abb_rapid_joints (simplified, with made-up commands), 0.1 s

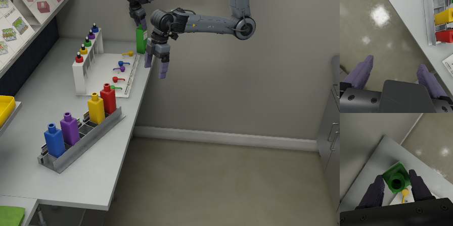R joints -6 9 18 80 23 -87 -70, 297 -482 178, -23 -13 -96, -49 87 0, 52. L joints -18 3 9 124 20 -98 -2, 343 352 359, 16 7 -99, 42 -91 0, 94. Torso joints 775. Base. Camera 547 1734 1183, -15 -79 -60, -98 18 1
T_ROB_R: MoveAbsJ [-5.6,8.7,18.0,79.5,23.0,-87.0,-70.2], v10, fine, tool0;
T_ROB_R: g_MoveTo 52.4;
T_ROB_L: MoveAbsJ [-17.7,3.3,9.1,124.3,20.4,-98.2,-2.2], v10, fine, tool0;
T_ROB_L: g_MoveTo 94.0;
Set_torso [775.5];
Set_base [0.0,0.0,0.0];

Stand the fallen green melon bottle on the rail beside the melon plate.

T_ROB_R: g_MoveTo 12.4;
Set_base [0.1,0.1,0.0];
